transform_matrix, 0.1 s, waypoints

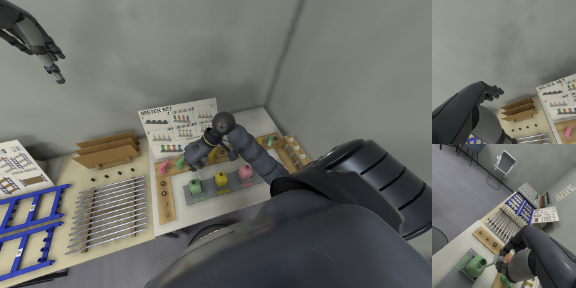R 366 -108 283, 1 4 -100, 10 99 4, 0, tips 15 36 124, 16 58 125, 7 45 63, -10 43 56, -22 42 51. L 602 95 636, 0 0 -100, -100 0 0, 96, tips 15 12 123, 21 -106 124, 4 -106 125, -13 -107 122, -28 -104 102. Base. Head -31 56. Camera 111 -37 830, 48 -29 -83, -52 -85 0
right matrix: -0.995 0.103 0.010 0.366 0.103 0.994 0.043 -0.108 -0.005 0.044 -0.999 0.283; gripper: 0.000; thumb: 0.015 0.036 0.124; index: 0.016 0.058 0.125; middle: 0.007 0.045 0.063; ring: -0.010 0.043 0.056; little: -0.022 0.042 0.051
left matrix: 0.001 -1.000 0.000 0.602 -1.000 -0.001 0.001 0.095 -0.001 0.000 -1.000 0.636; gripper: 0.096; thumb: 0.015 0.012 0.123; index: 0.021 -0.106 0.124; middle: 0.004 -0.106 0.125; ring: -0.013 -0.107 0.122; little: -0.028 -0.104 0.102
base: 0.000 0.000 0.000
head: -0.547 0.980

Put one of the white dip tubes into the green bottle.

right matrix: -1.000 -0.003 0.009 0.377 -0.003 0.999 0.052 -0.078 -0.009 0.052 -0.999 0.273; thumb: 0.017 0.047 0.120; index: 0.018 0.049 0.122; middle: 0.007 0.044 0.063; ring: -0.010 0.042 0.056; little: -0.021 0.041 0.051
left matrix: 0.001 -1.000 0.000 0.602 -1.000 -0.001 0.000 0.095 0.000 0.000 -1.000 0.635
head: -0.537 0.977
